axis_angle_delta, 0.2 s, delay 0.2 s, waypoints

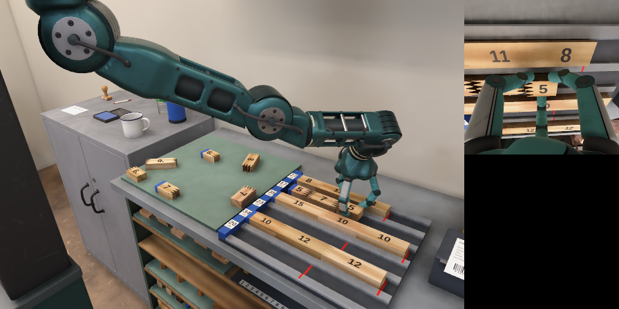R 544 -292 43, -3 -5 -100, -48 -87 6, 38, tips 0 -23 151, 19 11 150, -32 18 153. Base. Camera -181 -561 579, 64 61 -46, 67 -74 -5

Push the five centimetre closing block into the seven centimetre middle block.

position: 0.1 1.4 -0.5; rotation: -0.64 -0.47 0.60 0.4; gripper: 2.4; thumb: 0.0 0.4 -0.1; index: -0.5 -0.2 -0.2; middle: 1.2 -0.7 -0.4
base: 0.0 0.0 0.0
